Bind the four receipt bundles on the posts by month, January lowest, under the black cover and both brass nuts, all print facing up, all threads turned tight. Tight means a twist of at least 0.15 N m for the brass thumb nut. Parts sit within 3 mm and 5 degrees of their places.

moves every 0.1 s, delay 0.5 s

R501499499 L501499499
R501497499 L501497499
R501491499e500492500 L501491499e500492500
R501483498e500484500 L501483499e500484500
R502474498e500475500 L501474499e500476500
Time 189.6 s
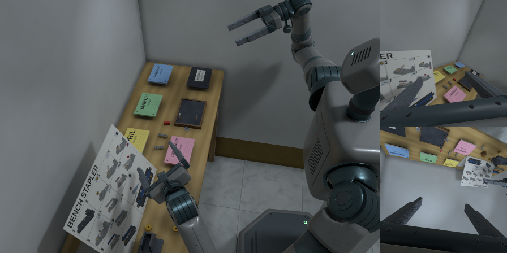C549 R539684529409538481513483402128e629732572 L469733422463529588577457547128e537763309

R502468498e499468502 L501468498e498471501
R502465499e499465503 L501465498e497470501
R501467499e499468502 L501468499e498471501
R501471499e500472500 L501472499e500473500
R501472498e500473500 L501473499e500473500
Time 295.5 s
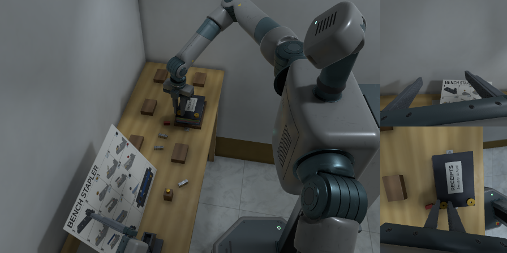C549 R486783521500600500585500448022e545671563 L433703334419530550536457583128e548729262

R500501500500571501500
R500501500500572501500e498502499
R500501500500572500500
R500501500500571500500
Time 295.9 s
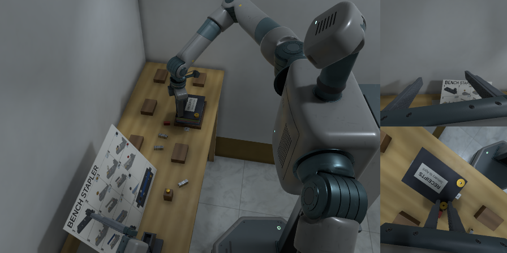C549 R486783521500600500519500402022e546672563 L433703334419530550536457583128e548729262

R500501500500571500500
R500501500500571501500
R500501500500572501500e498502499
R500501500500572500500
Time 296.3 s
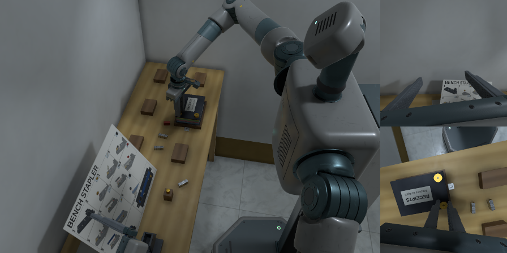C549 R486783521500600500440500420022e547673563 L433703334419530550535457583128e548729262

R500501500500568500500
R500501500500548500500
R500501500500526500500
hold
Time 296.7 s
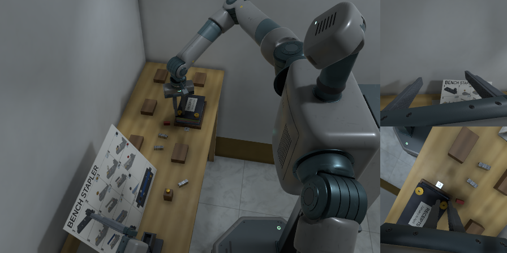C549 R486783521500600500401500489022e548674563 L433703334419530550536457583128e548729262

hold
hold
hold
R501499500
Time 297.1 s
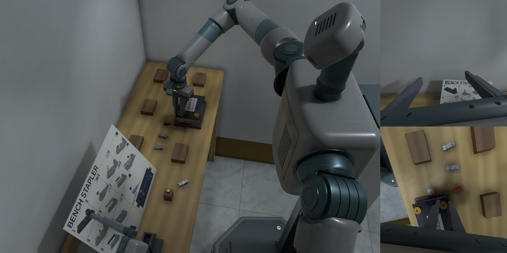C549 R486783521500600500417500556022e548675563 L433703334419530550536457583128e548729262

hold
hold
hold
hold
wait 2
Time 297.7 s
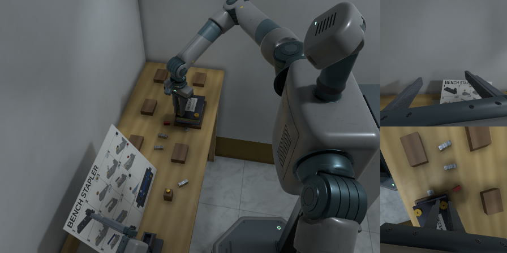C549 R486783521500600500419500559022e548675563 L433703334419530550536457583128e548729262

hold
R501500500500477500510
R500501500500454500500
R500501500500436500500
R500500499500431500500e496499499
R501499499500429500500
R501499499500429501500
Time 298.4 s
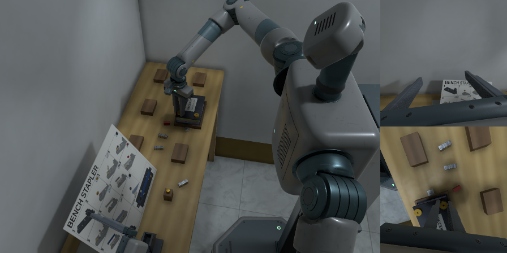C549 R486783521500600500417500555032e548675563 L433703334419530550535457583128e548729262

R501499500500429501500e496496499
R501499500500429500500
R501498500500429500500
R501499499500429500500
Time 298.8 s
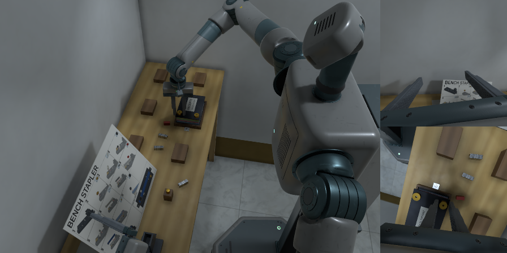C549 R486784521500600500400500492032e548675563 L433703334419530550535457583128e548729262

R501499500500429500500
R501499499500429500500e496497499
R501499500500429500500
R501499499500430500500
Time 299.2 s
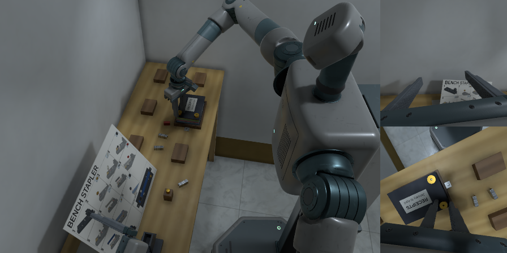C549 R486784521500600500439500421032e547674563 L433703334419530550536457583128e548730262

R501499500500430500500
R501499500500429500500e498497500
R501499500500429500500
R501499500500429500500
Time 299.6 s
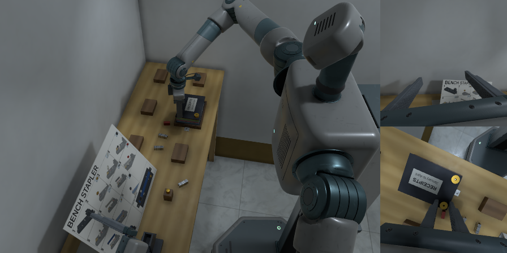C549 R486784521500600500517500402032e547673563 L433703334419530550536457583128e548729262

R501499499500429500500e496497499
R501499499500429500500
R501499499500429500500
R500499499500430500500e495495499
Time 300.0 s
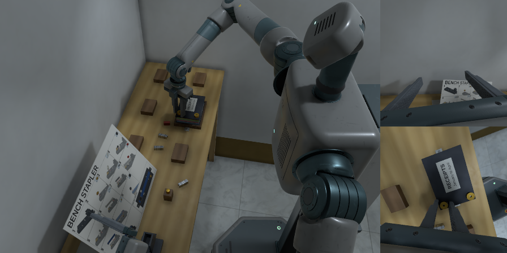C549 R486784521500600500584500446032e546672563 L433703334419530550535457583128e548729262

R501499500500430500500
R501499500500429500500
R501499500500429500500
R501499500500429500500e496497499
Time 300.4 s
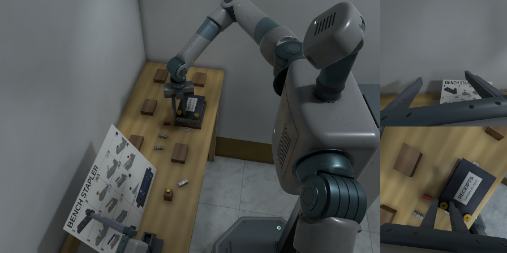C549 R486784521500600500597500526032e546671563 L433703334419530550536457583128e548729262

R501499500500429501500
R500499499500437501481
R501499499500475500500
R501499500501520500500e497500499
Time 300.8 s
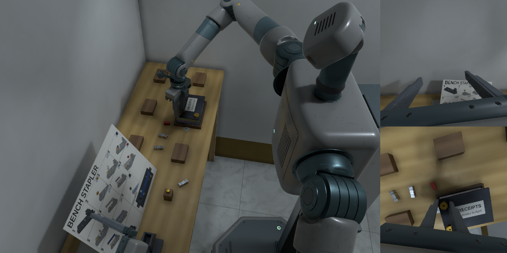C549 R486784521500600500546500589032e545670562 L433703334419530550535457583128e548729262

R501499500501553500500
R501499500500567500500
R501499500500570500500
R501499499500571500500e500503500
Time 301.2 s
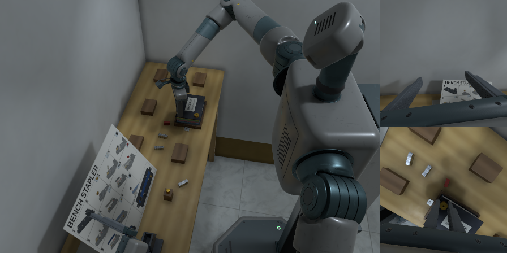C549 R486784521500600499471501596022e545669562 L433703334419530550535457583128e548729262

R501499499500571500500
R501499499500571500500
R501499499500571500500e498502499
R500499499500571500500
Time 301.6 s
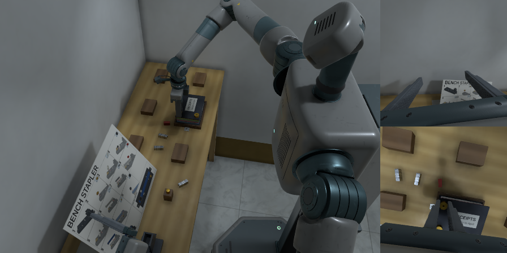C549 R486784521500600500525500597022e545670562 L433703334419530550536457583128e548729262

R500499499500571500500
R500499499500571500500
R500499499500571500500e500503500
R500499499500571500500
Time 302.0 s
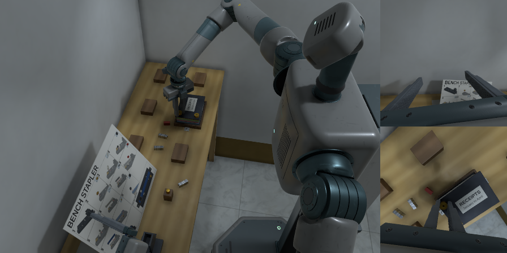C549 R486784521500600500588500547022e546671563 L433703334419530550536457583128e548730262

R500499499500571500500
R500499499500571501500e500501500
R500499499500571501500
R499499499500571501500
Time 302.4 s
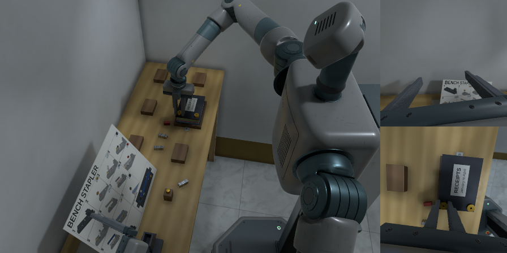C549 R486784521500600500594500466022e546672563 L433703334419530550536457583128e548729262

R499499500500571501500
R499499500500571501500e500501500
R499498500500571501500
R499498500500571501500
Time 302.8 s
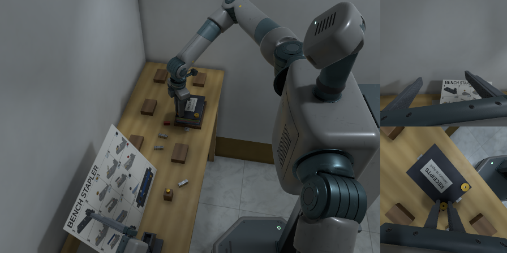C549 R486784521500600500539500408022e546673563 L433703334419530550536457583128e548729262

R499498500500571501500
R499498500500571501500
R500498500500571501500e498501499
R500498500500571500500
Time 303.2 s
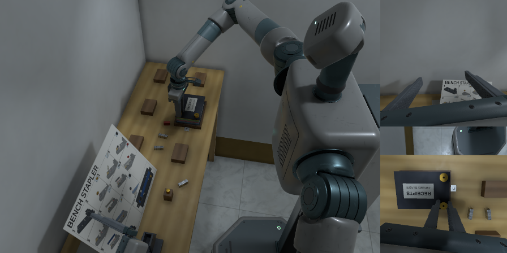C549 R486784521500600500458500409022e547674563 L433703334419530550535457583128e548729262

R500498501500571500500
R500498501500567500500
R500498501500548500500
hold
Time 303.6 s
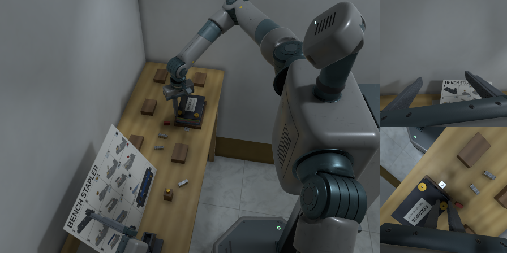C549 R486784521500600500405500470022e548675563 L433703334419530550535457583128e548729262

hold
hold
hold
R501498500501477500510
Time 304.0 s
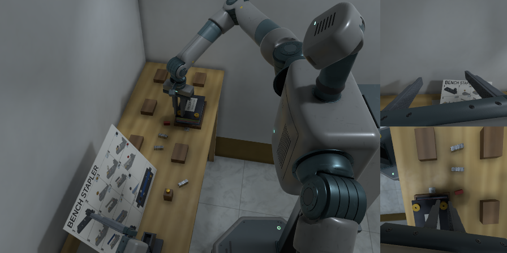C549 R486784521500600500412500548022e548675563 L433703334419530550535457583128e548729262

R501498500501454500500e495496499
R501499500500436500500
R501499500500430500500
R501499500500429500500
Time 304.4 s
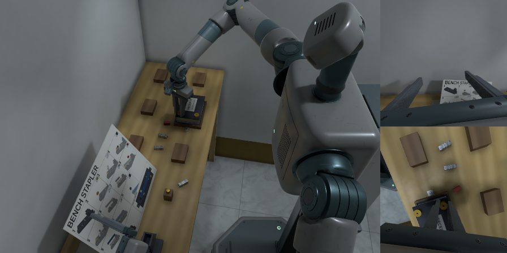C549 R486784521500600499420500559022e548675563 L433703334419530550536457583128e548729262

R501499499500429500500
R501499499500429500500e496498499
R501499499500429500500
R501499500500429501500
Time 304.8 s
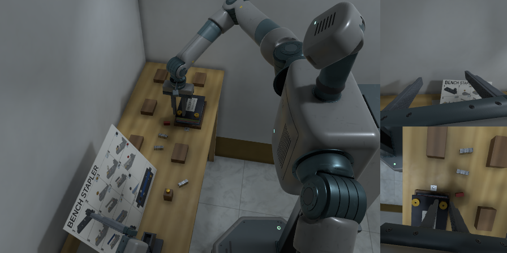C549 R486783521500600500401500513032e547675563 L433703334419530550535457583128e548729262

R501499500500430501500
R501499500500430500500e496497499
R501499500500429500500
R500499499500429500500
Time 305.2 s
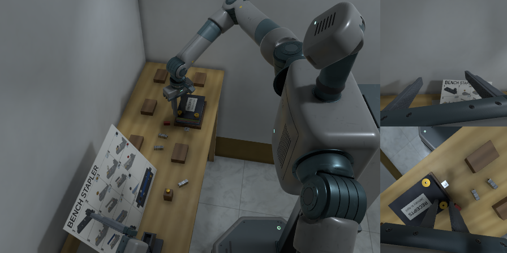C549 R486783521500600500424500435032e547674563 L433703334419530550536457583128e548729262

R501499500500429500500
R501499500500429500500e495495499
R501499500500429500500
R501499499500429500500
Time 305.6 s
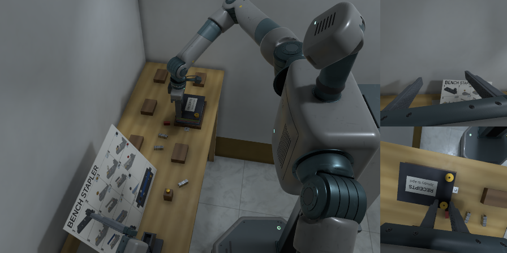C549 R486783521500600500496500400032e547674563 L433703334419530550536457583128e548729262

R501499499500430500500
R501499499500430500500
R501499500500429500500e496497499
R501499500500429500500
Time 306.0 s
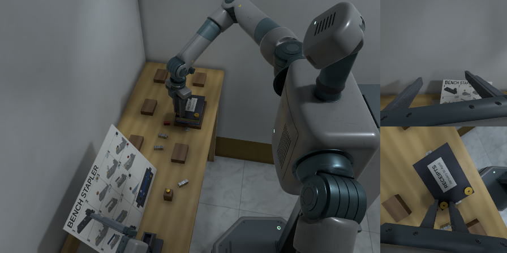C549 R486784521500600500571500430032e546673563 L433703334419530550535457583128e548729262

R501499500500429500500
R501499499500429500500
R501499499500429501500e496495499
R501499500500429501500
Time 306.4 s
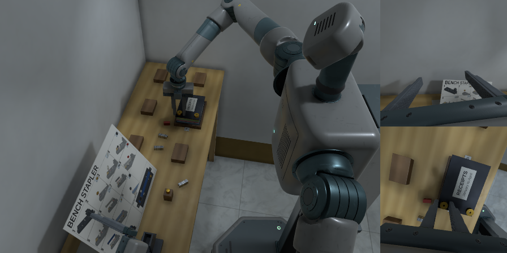C549 R486784521500600500600500505032e546672563 L433703334419530550536457583128e548730262

R501499500501429500500
R501499500501429500500
R501499499501437500481
R501499499500476500500
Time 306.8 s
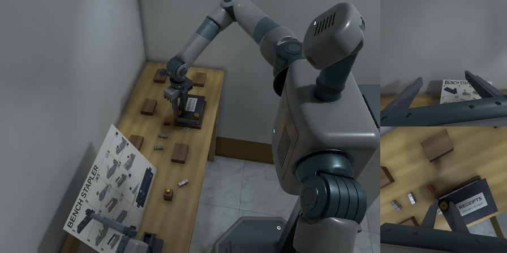C549 R486784521500600500564500577032e545671562 L433703334419530550535457583128e548730262

R501499500500520500500e497500499
R501499500500554500500
R501499500500567500500
R501499499500570500500
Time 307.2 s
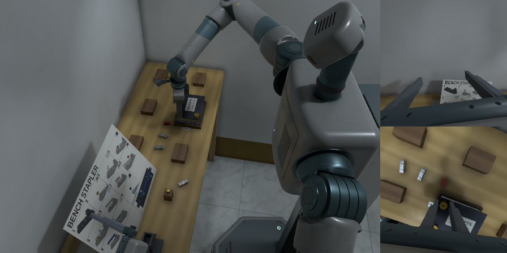C549 R486784521500600500477500597022e544669562 L433703334419530550535457583128e548729262

R501499499500571500500e500502500
R501499499500571500500
R501499499500571500500
R501499499500571500500
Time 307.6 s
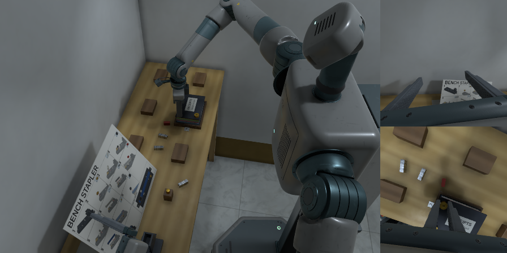C549 R486784521500600500506500600022e544669562 L433703334419530550535457583128e548729262

R500499499500571500500e500503500
R500499499500571501500
R500499499500571501500
R500499499500571501500e500501500
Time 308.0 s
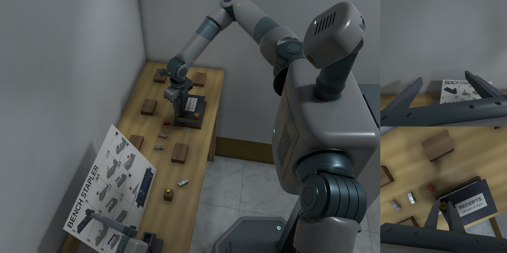C549 R486784521500600500577500563022e545671562 L433703334419530550536457583128e548729262

R500498499500571501500
R500498499500571501500
R500498499500571501500
R500498499500571501500e500501500
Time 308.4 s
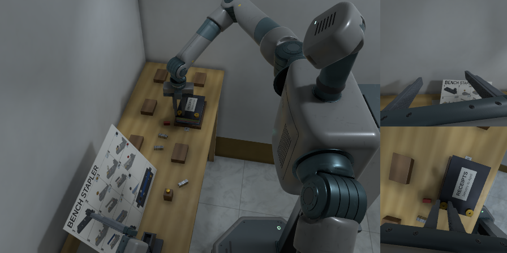C549 R486784521500600500599500486022e546672563 L433703334419530550536457583128e548729262

R500498499500571501500
R500498499500571501500
R499498500500571500500
R499498500500571500500
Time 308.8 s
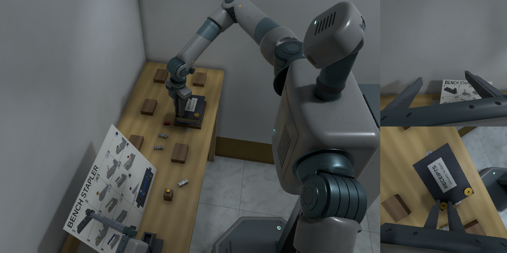C549 R486784521500600500556500417022e546672563 L433703334419530550536457583128e548729262

R500498500500571500500e500501500
R500498500500571501500
R500498500500571501500
R500498500500571500500
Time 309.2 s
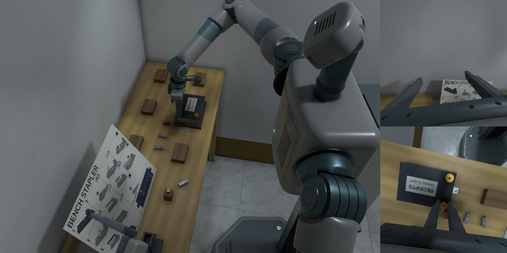C549 R486784521500600500477500403022e547673563 L433703334419530550535457583128e548729262

R500498500500571500500e500502500
R500498500500571500500
R500498500500567500500
R500498500500548500500
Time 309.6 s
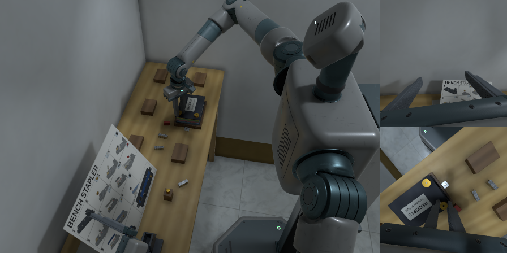C549 R486784521500600499408500461022e548674563 L433703334419530550535457583128e548729262

hold
hold
hold
hold
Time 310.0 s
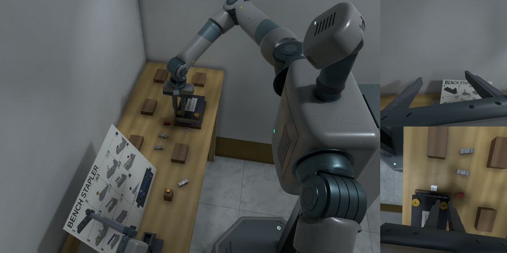C549 R486784521500600499405500532022e548675563 L433703334419530550535457583128e548729262

R501498500501477500510e495496499
R501498500501454500509
R501498500501435500500
R501499500500430500500
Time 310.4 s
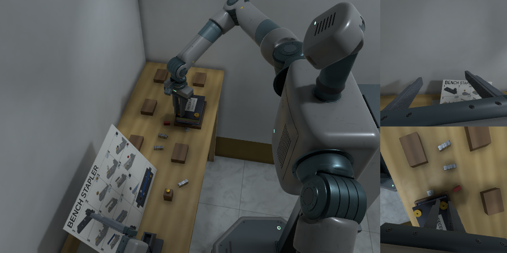C549 R486784521500600499420500560022e548676563 L433703334419530550536457583128e548729262

R501499500500429500500
R501499500500429500500
R501500499500429500500e495496499
R501500499500429500500
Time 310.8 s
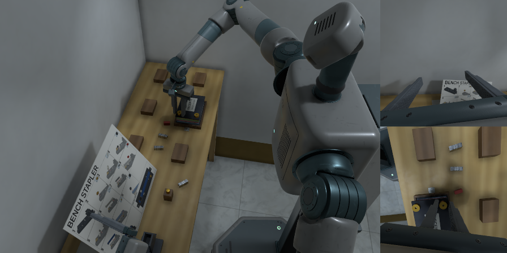C549 R486783521500600500406500533031e548675563 L433703334419530550535457583128e548729262

R500499499500429500500
R501499500500429500500
R502499500500429500500
R502499500500429500500e496497499
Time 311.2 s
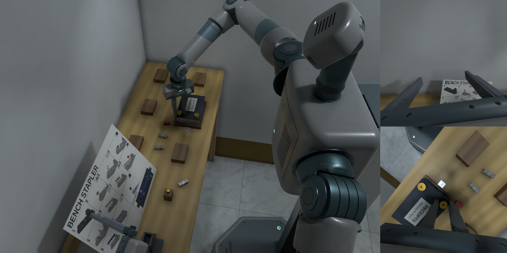C549 R486783521500600500412500453031e548675563 L433703334419530550535457583128e548729262

R501499500500429501500
R501499499500429501500
R501499499500429500500
R501499499500429500500e496498499
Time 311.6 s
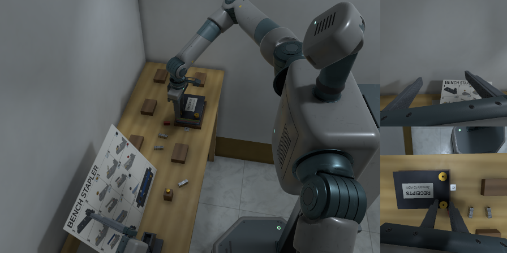C549 R486784521500600500475500403031e547673563 L433703334419530550535457583128e548729262

R501499500500429500500
R501499500500430500500
R501498500500430500500e496496499
R501499500500429500500
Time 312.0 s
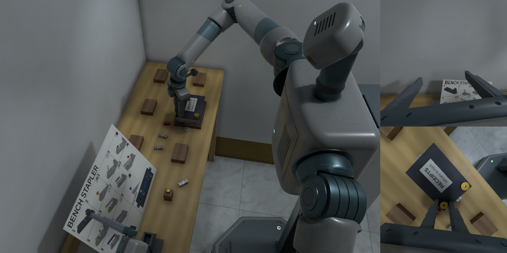C549 R486784521500600500555500417031e547673563 L433703334419530550536457583128e548730262

R501499499500429500500
R500499499500429501500
R501499500501429501500e496496499
R501499500501429500500
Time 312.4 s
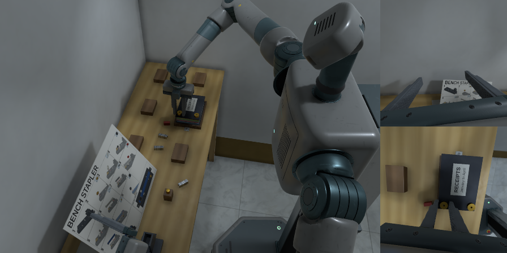C549 R486784521500600500599500484031e546672563 L433703334419530550535457583128e548729262

R501499500501429500500
R501499499500429500500
R501499499500429500500e496497499
R501499500500437500481
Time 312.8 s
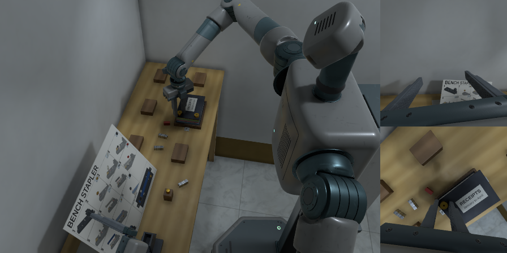C549 R486784521500600499578501562031e545671563 L433703334419530550535457583128e548729262

R500498500500475500500
R501499500500520500500
R501499500500553500500
R501499500500567500500e498502499
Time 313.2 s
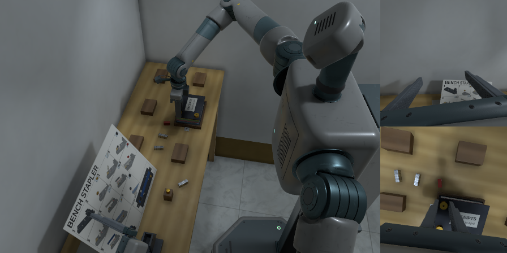C549 R486784521500600500507500600031e545670562 L433703334419530550535457583128e548729262

R501499500500570500500
R501499499500571500500
R501499499500571500500
R501498499500571500500e500502500
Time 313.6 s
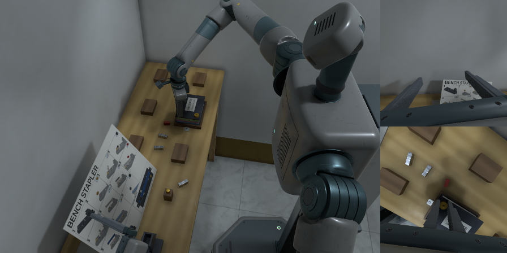C549 R486784521500600500495500600022e545670562 L433703334419530550535457583128e548729262

R501498499500571500500
R501498499500571500500
R500498499499571500500
R500498499499571500500e500501500
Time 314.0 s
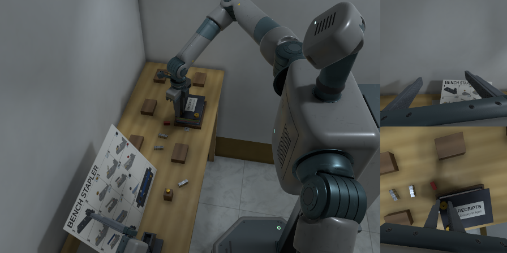C549 R486784521500600500562500578022e545670562 L433703334419530550536457583128e548729262

R500498499499571500500
R500498499500571500500
R500498499500571500500
R500498499500571500500e500502500
